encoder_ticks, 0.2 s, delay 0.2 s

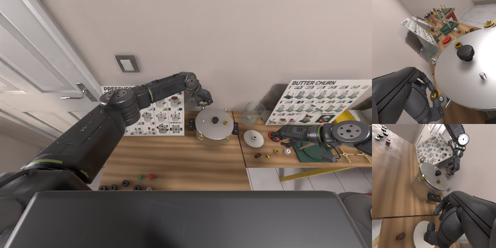R joints 67 105 -95 118 117 -36 -58, 336 -395 202, 0 0 -100, 65 76 0, 8, tips 15 25 91, 14 54 92, 5 36 62, -8 33 55, -18 33 50. L joints 71 3 -88 51 99 -49 -42, 575 -102 160, 0 0 -100, -17 98 0, 9, tips 14 -25 90, 15 -55 91, 5 -38 53, -9 -35 47, -18 -35 43. Torso joints 889. Base. Head 0 58. Camera 122 -3 694, 53 0 -85, 0 -100 0
2805,3237,970,3392,3374,1635,1387,8,15,25,91,14,54,92,5,36,62,-8,33,55,-18,33,50,2859,2078,1045,2627,3171,1494,1573,9,14,-25,90,15,-55,91,5,-38,53,-9,-35,47,-18,-35,43,889,0,0,2048,2047,2708

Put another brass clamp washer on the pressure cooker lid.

2805,3236,970,3390,3375,1635,1387,8,15,25,91,14,54,92,5,36,62,-9,33,54,-18,33,49,2838,2061,1052,2585,3174,1499,1539,0,15,-34,86,16,-45,87,5,-38,52,-8,-35,47,-18,-35,43,889,0,0,2048,2047,2708
